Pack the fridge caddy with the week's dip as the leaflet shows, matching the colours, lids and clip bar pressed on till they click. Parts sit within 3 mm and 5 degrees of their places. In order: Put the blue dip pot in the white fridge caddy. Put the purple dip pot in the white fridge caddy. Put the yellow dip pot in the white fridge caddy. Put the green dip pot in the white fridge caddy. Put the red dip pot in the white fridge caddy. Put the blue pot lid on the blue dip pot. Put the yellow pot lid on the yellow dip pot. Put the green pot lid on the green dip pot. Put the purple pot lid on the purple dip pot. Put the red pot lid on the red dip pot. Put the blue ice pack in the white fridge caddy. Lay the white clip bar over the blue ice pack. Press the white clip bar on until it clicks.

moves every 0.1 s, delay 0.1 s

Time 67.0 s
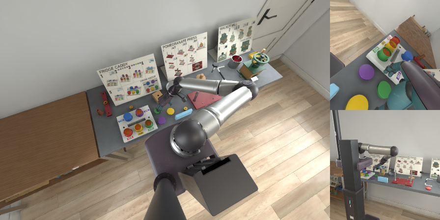C564 R501705351499600500414500450088t515495624i524598625m506598625r490540566l478539560e591618328

R526526505500510500500
R512518502500505500500
R504509500
hold
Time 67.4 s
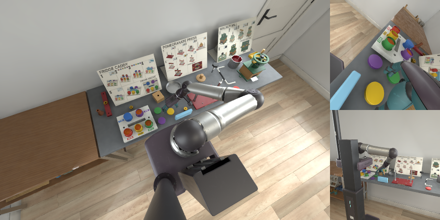C564 R510713353499600500408499461088t515495624i524598625m506598625r490540566l478539560e597622319

hold
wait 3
R498500500
hold
hold
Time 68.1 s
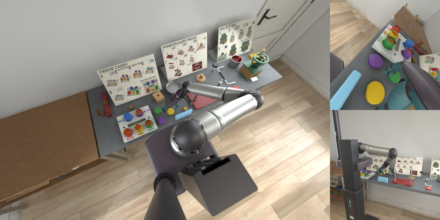C564 R510713353499600500408500461088t515495624i524598625m506598625r490540566l478539560e597622319

hold
hold
R499510498t500505500i500495500m500495500
R499519498500499499500
R499526498t500505500i500496500m500495500e495517504
